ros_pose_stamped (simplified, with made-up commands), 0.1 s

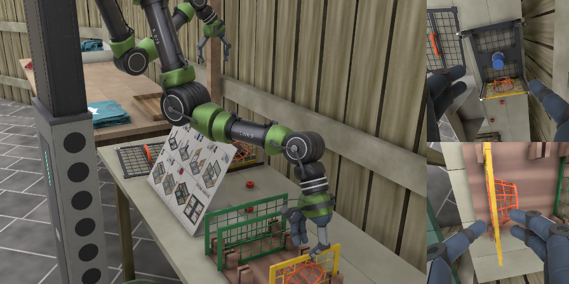R 244 -696 951, 1 13 -99, 8 99 13, 29, tips 0 -23 145, 12 23 146, -12 22 147. L 555 230 1184, 0 0 -100, 94 -34 0, 79, tips 0 49 146, 12 -48 147, -12 -48 147. Base. Camera -407 -1355 1582, 48 79 -38, 86 -52 0
right_pose: {position: {x: 0.2435, y: -0.6957, z: 0.9507}, orientation: {x: 0.043, y: 0.997, z: 0.067, w: 0.002}}
right_gripper: {position: 0.0285}
right_thumb: {thumb_x: 0.0000, thumb_y: -0.0230, thumb_z: 0.1450}
right_index: {index_x: 0.0115, index_y: 0.0227, index_z: 0.1464}
right_middle: {middle_x: -0.0115, middle_y: 0.0225, middle_z: 0.1466}
left_pose: {position: {x: 0.5547, y: 0.2298, z: 1.1835}, orientation: {x: 0.820, y: 0.573, z: 0.001, w: 0.001}}
left_gripper: {position: 0.0793}
left_thumb: {thumb_x: 0.0000, thumb_y: 0.0489, thumb_z: 0.1458}
left_index: {index_x: 0.0115, index_y: -0.0475, index_z: 0.1466}
left_middle: {middle_x: -0.0115, middle_y: -0.0476, middle_z: 0.1468}
base: {forward: 0.0000, left: 0.0000, turn_left: 0.000}

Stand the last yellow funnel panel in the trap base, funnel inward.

right_pose: {position: {x: 0.2435, y: -0.6957, z: 0.9437}, orientation: {x: 0.043, y: 0.997, z: 0.064, w: 0.001}}
right_gripper: {position: 0.0241}
right_thumb: {thumb_x: 0.0000, thumb_y: -0.0200, thumb_z: 0.1450}
right_index: {index_x: 0.0115, index_y: 0.0187, index_z: 0.1464}
right_middle: {middle_x: -0.0115, middle_y: 0.0185, middle_z: 0.1466}
left_pose: {position: {x: 0.5547, y: 0.2297, z: 1.1835}, orientation: {x: 0.820, y: 0.573, z: 0.001, w: 0.001}}
left_gripper: {position: 0.0797}
left_thumb: {thumb_x: 0.0000, thumb_y: 0.0491, thumb_z: 0.1458}
left_index: {index_x: 0.0115, index_y: -0.0478, index_z: 0.1466}
left_middle: {middle_x: -0.0115, middle_y: -0.0480, middle_z: 0.1468}
base: {forward: 0.0002, left: 0.0002, turn_left: 0.000}
